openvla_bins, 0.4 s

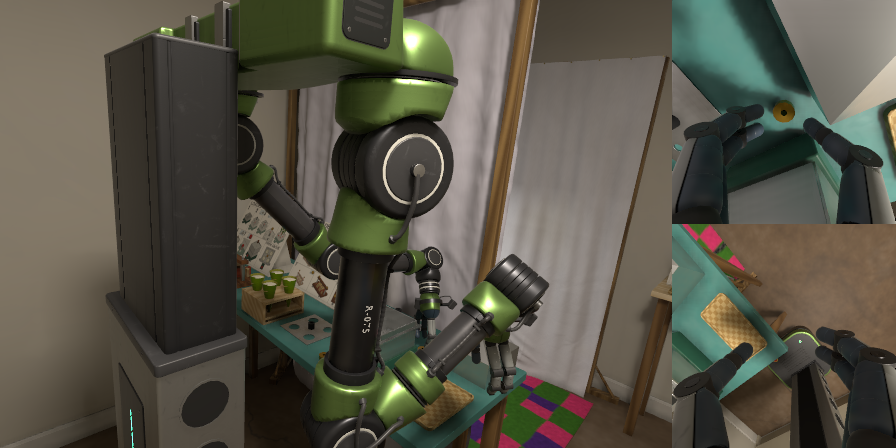R 293 286 761, 7 95 32, 11 31 -95, 69, tips 0 -44 145, 12 43 147, -12 42 147. L 265 346 1175, -7 96 26, 8 27 -96, 43, tips 0 30 145, 12 -30 146, -12 -30 146. Base. Camera 1436, 6 -97 -23

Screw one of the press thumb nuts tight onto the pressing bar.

128 128 128 128 128 128 140 128 128 128 128 128 128 128 128 128 127 144 132 128 128 128 88 128 128 128 128 128 128 128 128 128 128 128 128
